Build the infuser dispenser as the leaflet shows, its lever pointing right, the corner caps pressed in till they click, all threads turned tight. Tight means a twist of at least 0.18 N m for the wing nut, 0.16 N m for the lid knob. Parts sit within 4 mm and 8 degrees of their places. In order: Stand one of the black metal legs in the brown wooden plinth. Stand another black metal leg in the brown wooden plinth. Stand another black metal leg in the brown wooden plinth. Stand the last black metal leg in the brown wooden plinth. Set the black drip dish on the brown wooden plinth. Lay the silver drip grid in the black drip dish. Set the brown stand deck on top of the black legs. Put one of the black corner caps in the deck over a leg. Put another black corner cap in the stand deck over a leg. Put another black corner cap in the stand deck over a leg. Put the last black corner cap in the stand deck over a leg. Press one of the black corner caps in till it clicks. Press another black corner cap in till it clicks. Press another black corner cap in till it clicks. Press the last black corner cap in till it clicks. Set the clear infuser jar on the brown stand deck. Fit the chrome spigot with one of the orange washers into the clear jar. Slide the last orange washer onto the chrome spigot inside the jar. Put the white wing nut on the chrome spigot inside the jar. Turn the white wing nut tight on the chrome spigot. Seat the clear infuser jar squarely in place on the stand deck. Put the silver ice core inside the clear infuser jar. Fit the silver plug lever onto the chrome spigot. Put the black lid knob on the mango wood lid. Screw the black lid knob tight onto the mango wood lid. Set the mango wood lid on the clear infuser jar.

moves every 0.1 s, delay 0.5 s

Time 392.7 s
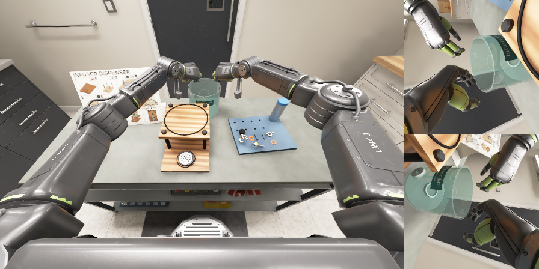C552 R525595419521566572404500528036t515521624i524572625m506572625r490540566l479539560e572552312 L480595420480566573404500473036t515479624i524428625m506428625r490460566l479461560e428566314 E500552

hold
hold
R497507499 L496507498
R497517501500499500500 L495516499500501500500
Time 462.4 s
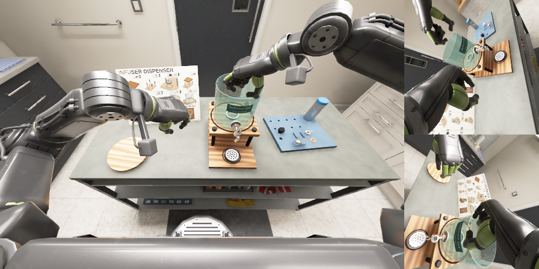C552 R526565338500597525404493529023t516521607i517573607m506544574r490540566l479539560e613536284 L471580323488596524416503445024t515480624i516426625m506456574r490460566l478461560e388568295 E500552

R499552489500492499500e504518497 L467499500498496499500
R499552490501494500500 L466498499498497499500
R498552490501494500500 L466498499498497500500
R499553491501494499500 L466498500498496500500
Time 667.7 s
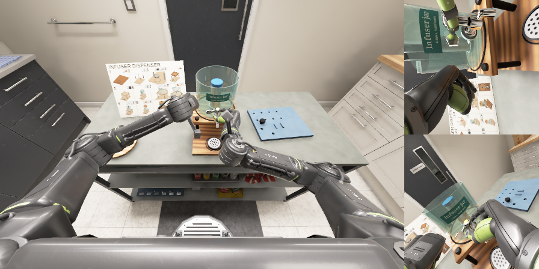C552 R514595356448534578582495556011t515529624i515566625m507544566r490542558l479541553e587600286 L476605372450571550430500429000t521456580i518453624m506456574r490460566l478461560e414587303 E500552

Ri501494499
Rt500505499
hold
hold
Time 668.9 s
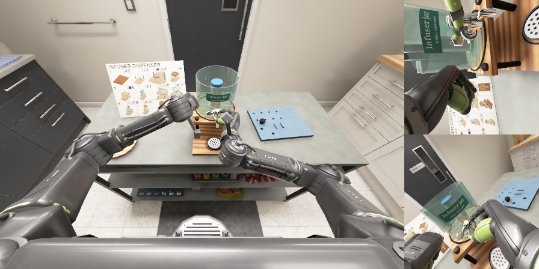C552 R514596356448534578582495556011t515529624i515566625m507544566r490542558l479541553e587601286 L476605372450571550430500429000t521456580i518453624m506456574r490460566l478461560e414587303 E500552

R500505499
R500505498
R500504498
R500502499
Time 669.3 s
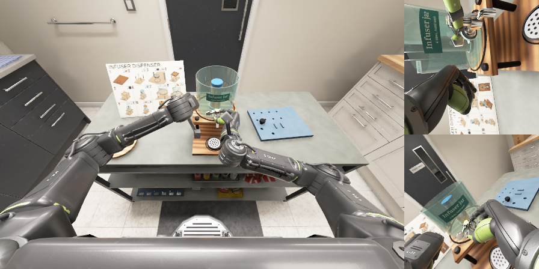C552 R514597356448534579582495556011t515529624i515566625m507544566r490542558l479541553e587601285 L476605372450571550430500429000t521456580i518453624m506456574r490460566l478461560e414587303 E500552

hold
hold
hold
Rt500502499i500497499
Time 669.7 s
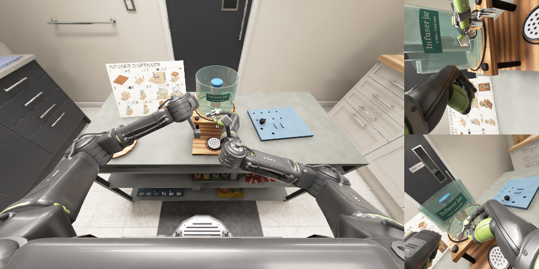C552 R514600356448534578582495556011t515529624i515566625m507544566r490542558l479541553e588602284 L476605372450571550430500429000t521456580i518453624m506456574r490460566l478461560e414587303 E500552

Rt500499500i500499500
Rt500498500i500502500
Rt500496500i500504500
Rt500493500i500506500m500500502r500500502l500500502
Ri500504500m500499505l500498503
R500499499m500500505l501498503
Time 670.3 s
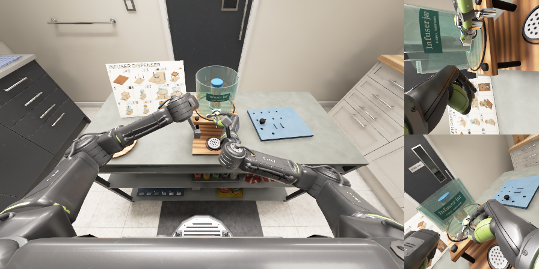C552 R514600356448534578582495556012t515529624i515567625m507544566r490542558l479541553e588602284 L476605372450571550430500429000t521456580i518453624m506456574r490460566l478461560e414587303 E500552

Rt501499500m500500505r500500502l501499503
R501498497l501499502
R504497493r500500502l500500502
R508493487m500500502r500500502l500500502e509496497
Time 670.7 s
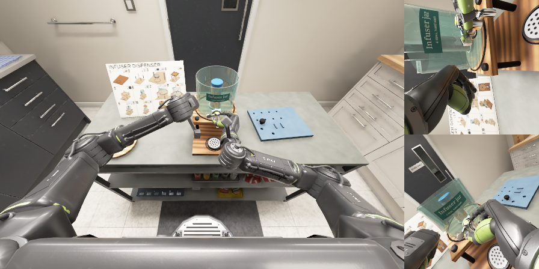C552 R514600356448534578582495556021t514523624i515572626m507544568r490541560l478540554e588602284 L476605372450571550430500429000t521456580i518453624m506456574r490460566l478461560e414587303 E500552

R512488481r500500502e513494495
R516485479500499498500r500500502l500500502e519491493
R520487480500496495500e527486489
R523491488499492491500r500499501
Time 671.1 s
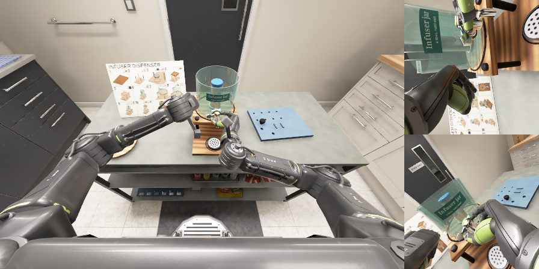C552 R515600354448534578582495556022t515522624i515572626m507544573r490541562l479539557e589602283 L476605372450571550430500429000t521456580i518453624m506456574r490460566l478461560e414587303 E500552

R523496498499488487500r500499501
R522499506498485483500
R523502509498482480500
R525501508498481479500
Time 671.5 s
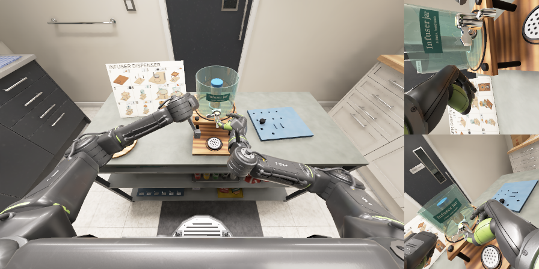C552 R521595347448536577581493558022t515522624i515572626m507544574r490541565l478539560e597598280 L476605372450571550430500429000t521456580i518453624m506456574r490460566l478461560e414587303 E500552

R525500504497480479500
R523498499497480478500
R522497495498481478500
R522495492498481478500
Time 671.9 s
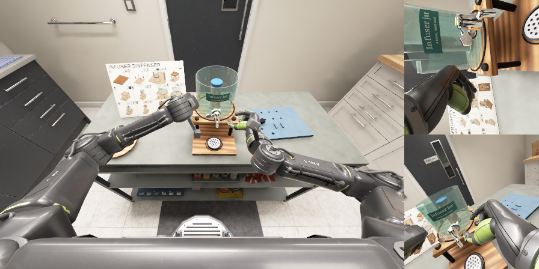C552 R531595348443551564563477574022t515522624i515572626m507544574r490540566l478539560e613584273 L476605372450571550430500429000t521456580i518453624m506456574r490460566l478461560e414587303 E500552

R521494489497481479500
R520493486497480479500
R520494485498480478500
R520494485498480478500
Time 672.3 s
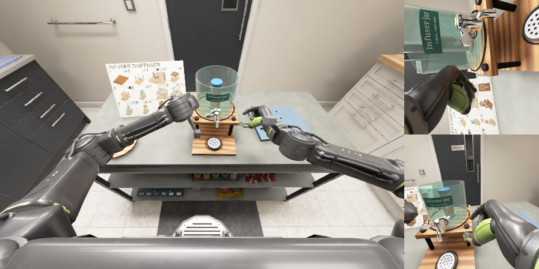C552 R541596347447571545530466589022t515522624i515572626m507544574r490540566l478539560e624567262 L476605372450571550430500429000t521456580i518453624m506456574r490460566l478461560e414586303 E500552

R519494484497480478500
R519494484497480478500
R519495484497480478500
R519495484497480478500
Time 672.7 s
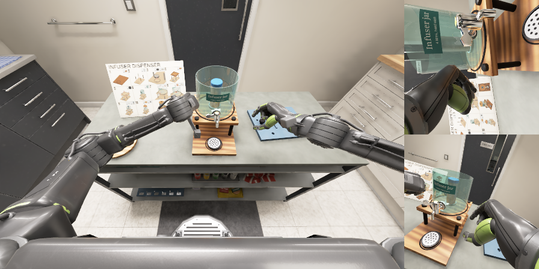C552 R551594342461588529493466594022t515522624i515572626m507544574r490540566l478539560e628556253 L476605372450571550430500429000t521456580i518453624m506456574r490460566l478461560e413586303 E500552

R519495484498480478500
R517495485498482480500
R514496488498486484500
R508497492498491489500
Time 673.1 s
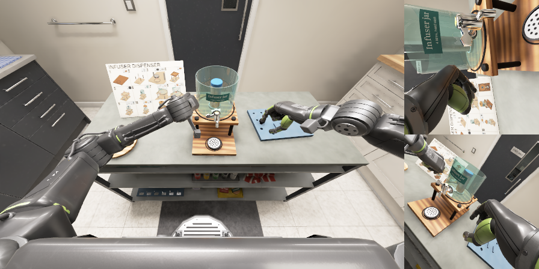C552 R561593335485597517457478588022t515522624i515572626m507544574r490540566l478539560e629552248 L476605372450571550430500429000t521456580i518453624m506456574r490460566l478461560e413587303 E500552

R503498496
R500499498500499499500
R499499499
hold
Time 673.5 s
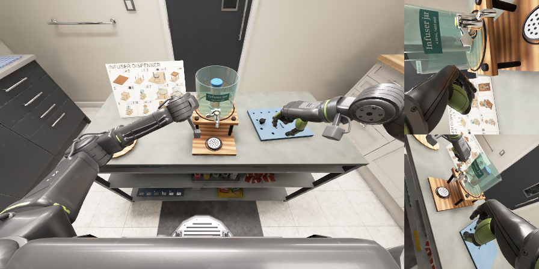C552 R570591329509599513433496574022t515522624i515572626m507544574r490540566l478539560e629551247 L476605372450571550430500429000t521456580i518453624m506456574r490460566l478461560e413587303 E500552

hold
hold
R498499499
hold
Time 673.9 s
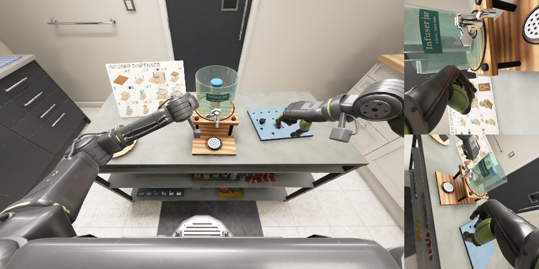C552 R571591328512599512430500572022t515522624i515572626m507544574r490540566l478539560e629551247 L476605372450571550430500429000t521456580i518453624m506456574r490460566l478461560e413587303 E500552

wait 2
L501496496500498495500
R499499499 L503493494499497490500
L504490492498496484500
L505488490498494480500
L506487489498493478500
L506487489498493478500
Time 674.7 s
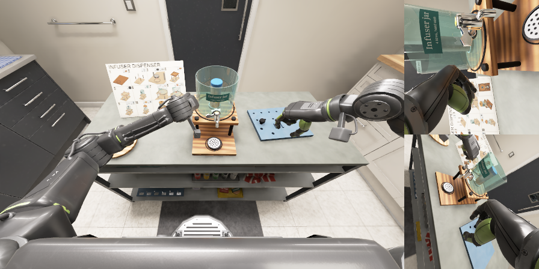C552 R571591328512599512430500572022t515522624i515572626m507544574r490540566l478539560e629551248 L476604371451572549430502428000t521456580i518453624m506456574r490460566l478461560e413587303 E500552

L506488489498494478500
L505488489498494478500
L505488488497494477500e498511491
L506488488497494478500e499511491
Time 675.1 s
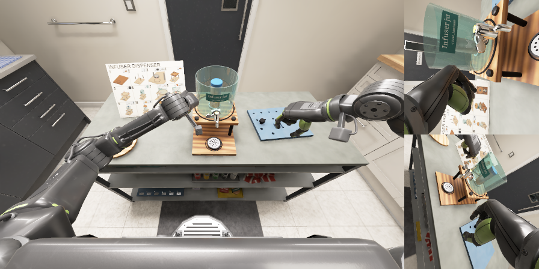C552 R571591329512599512430500572022t515522624i515572626m507544574r490540566l478539560e629551248 L479600368469585543439517423000t521456580i518453624m506456574r490460566l478461560e413590300 E500552

L505489489498494478500
L506489489498494478500
L506490489498494480500
L507491490498494481500
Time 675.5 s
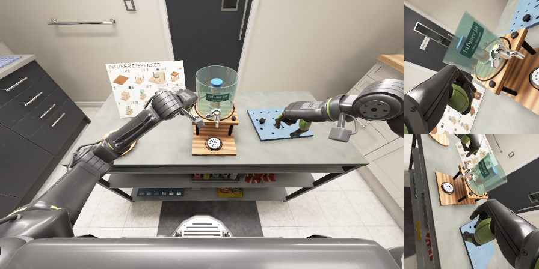C552 R571591329512599512430500572022t515522624i515572626m507544574r490540566l478539560e629551248 L483596364492592539453531417000t521456580i518453624m506456574r490460566l478461560e412595297 E500552

L511493493498495483500
L515495496498496485500
L519498500499497491500
L520502503500499496500
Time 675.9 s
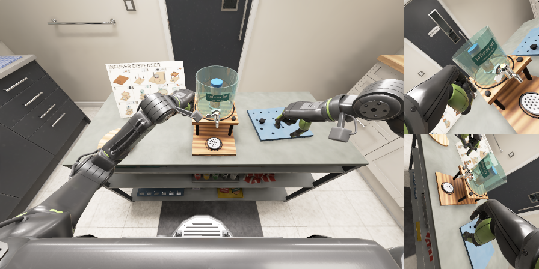C552 R571591329512599512430500572022t515522624i515572626m507544574r490540566l478539560e629551248 L486592359519592536472540413000t521456580i518453624m506456574r490460566l478461560e413602292 E500552

L519503505
L517506504
L511510502
L504514500
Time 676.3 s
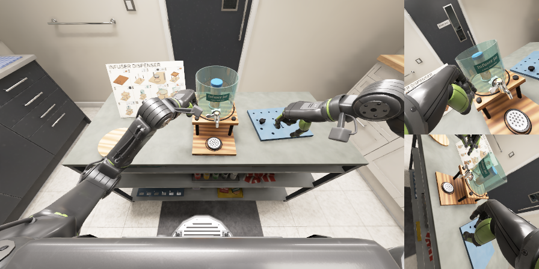C552 R571591329512599512430500572022t515522624i515572626m507544574r490540566l478539560e629551248 L493590357537586535488542410000t521456580i518453624m506456574r490460566l478461560e419607289 E500552

L500513499
L499510499
L499505499
hold
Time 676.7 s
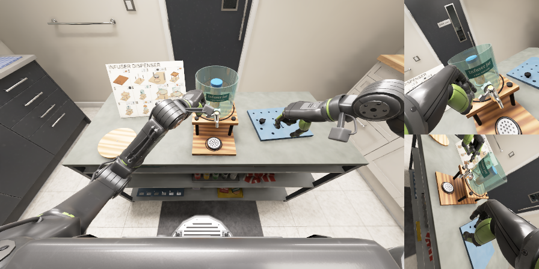C552 R571591329512599512430500572022t515522624i515572626m507544574r490540566l478539560e629551248 L501593359538585535489542410000t521456580i518453624m506456574r490460566l478461560e425608290 E500552

hold
hold
hold
L498499499
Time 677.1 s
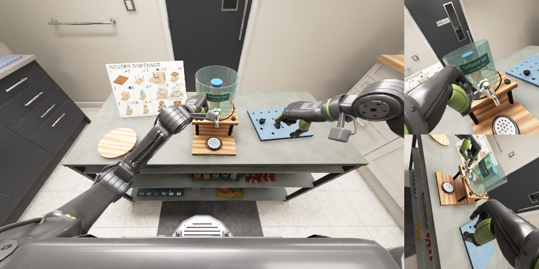C552 R571591329512599512430500572022t515522624i515572626m507544574r490540566l478539560e629551248 L502598359538585535489542410000t521456580i518453624m506456574r490460566l478461560e425610288 E500552

hold
L498499499
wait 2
L500499496500499500500e500498502
L501499493499499500500
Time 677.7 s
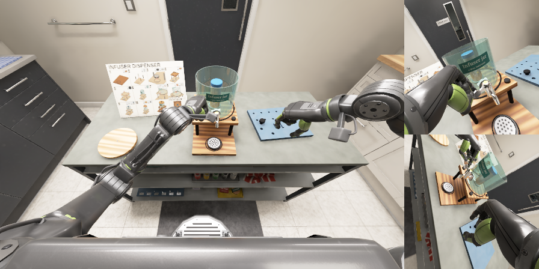C552 R571591329512599512430500572022t515522624i515572626m507544574r490540566l478539560e629551248 L501598359538585535489542410000t521456580i518453624m506456574r490460566l478461560e424610288 E500552

L502498490499499500500
L503499488
L504499487
L504499487
L506499488
L508499489
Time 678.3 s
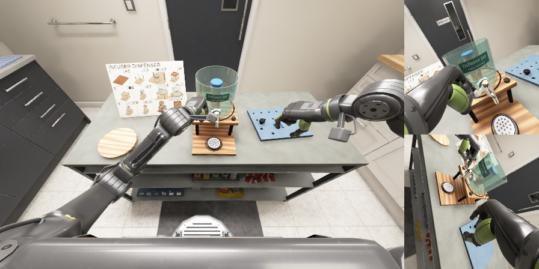C552 R571591329512599512430500572022t515522624i515572626m507544574r490540566l478539560e629551248 L502598357538586535490541409000t521456580i518453624m506456574r490460566l478461560e424610288 E500552

L509499492e506499503
L510499493e504496506
L511499495e504495508
L511499497e506495508
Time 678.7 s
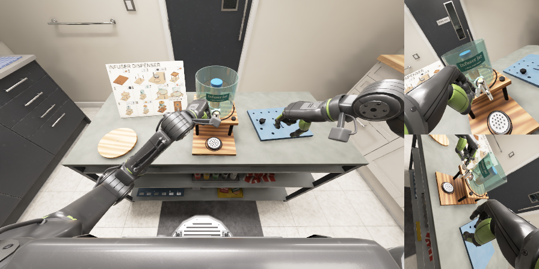C552 R571591329512599512430500572022t515522624i515572626m507544574r490540566l478539560e629551248 L504598353538586535490541409000t521456580i518453624m506456574r490460566l478461560e426612286 E500552

L512499499e508496506
L512499500
L511499502
L510499505
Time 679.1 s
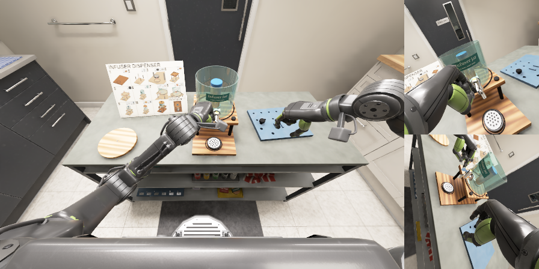C552 R571591329512599512430500572022t515522624i515572626m507544574r490540566l478539560e629551248 L509598349538586535490541409000t521456580i518453624m506456574r490460566l478461560e428611288 E500552

L509498506
L507499506
L505499506
L504499505
